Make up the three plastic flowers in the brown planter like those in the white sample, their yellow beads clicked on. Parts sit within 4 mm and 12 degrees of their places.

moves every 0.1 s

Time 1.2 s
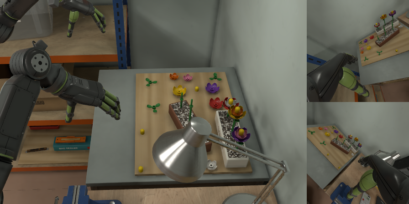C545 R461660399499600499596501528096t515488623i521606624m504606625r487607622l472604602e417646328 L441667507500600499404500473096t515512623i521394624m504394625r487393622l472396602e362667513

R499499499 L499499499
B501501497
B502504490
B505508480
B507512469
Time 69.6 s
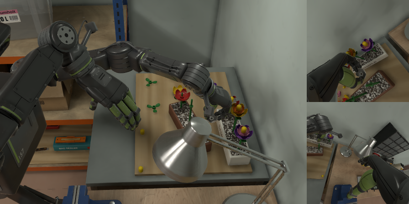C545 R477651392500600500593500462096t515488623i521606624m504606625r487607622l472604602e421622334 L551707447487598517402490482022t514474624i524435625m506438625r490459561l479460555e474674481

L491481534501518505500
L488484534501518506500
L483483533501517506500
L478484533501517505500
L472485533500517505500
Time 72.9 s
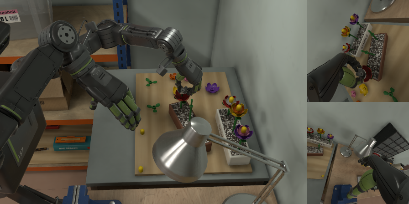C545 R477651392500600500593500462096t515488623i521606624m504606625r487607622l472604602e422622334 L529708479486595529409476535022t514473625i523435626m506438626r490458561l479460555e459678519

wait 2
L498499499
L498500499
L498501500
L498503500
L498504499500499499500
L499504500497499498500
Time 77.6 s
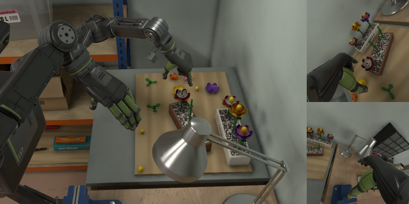C545 R477651392500600500593500462096t515488623i521606624m504606625r487607622l472604602e422622334 L522707490493599514403489524055t516502624i515406627m506457574r490460566l479461560e447680531

L478510537498483498500t500496500i500506499m500500501
L479510535498482497500t500495499i500503497
L480510532498482497500t500493496i500507489
L480511530498482497500t500494494i500505493
L481511530498482497500t499493490i500507487
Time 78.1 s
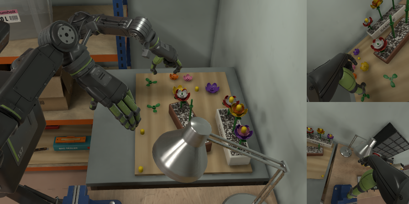C545 R477651392500600500593500462096t515488623i521606624m504606625r487607622l472604602e422622334 L512712506494599508400494494042t516493621i515416618m506456574r490460566l479461560e430683542

L482511530498482497500t500493488i500504492
L481512530498482497500t501491489i501508492
L481514531498483498500t500498498i500501499
L480516532498483498500t499498500i500502499m500500497r500500498l500500498
L480521532498483497500t501492498i501508499m501500500r500500499l500501500
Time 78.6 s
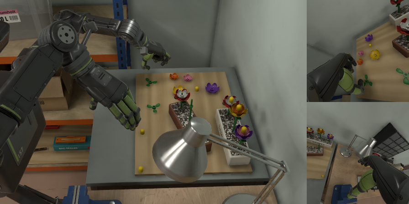C545 R477651392500600500593500462096t515488623i521606624m504606625r487607622l472604602e422622334 L501722525498600502409499459029t515484610i516423609m506456573r490460565l479461559e414684548

L480526532498483497500t499500500i500500499m501500500l501500500
L484529524499488498500t501498497i501502498m500500498r500499498l500500498e478501504
L490529514500493499500t501495498i501505499m499500501r500500501l500500501e487502503
L495523505t500502500i501504499m499500501r500500501l500500501e495502502
L498515501500499500500t500501499i501505499m500500499r500500499l500499499
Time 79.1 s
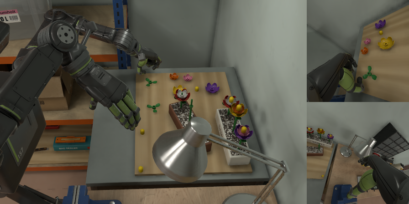C545 R477651393500600500593500462096t515488623i521606624m504606625r487607622l472604602e422622334 L496735534500600500417500445020t516479607i517430607m506457574r490460566l479461559e404685550

Lt500498499i500502500m500500501r500500501l501500500
L500501499m500500501r500500501l500500501
L499499499t501495500
Lt500499500i500502500
Lt500498499i500503499m500500497r500500497l500500497
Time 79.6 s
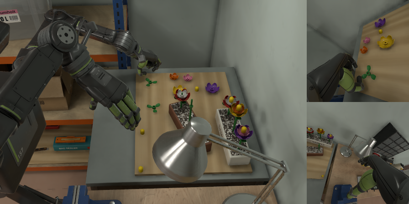C545 R477651392500600500593500462096t515488623i521606624m504606625r487607622l472604602e422622334 L496737534500600500417500445016t517476606i517433607m506457574r490460566l478461560e404685550

Lt500500499i500501500m501500500r499500500l501500500
Lt501499500i500498500m500500501r500500501
Li500498501
L499499499t500499501
L498505499
L497511498
L497517498
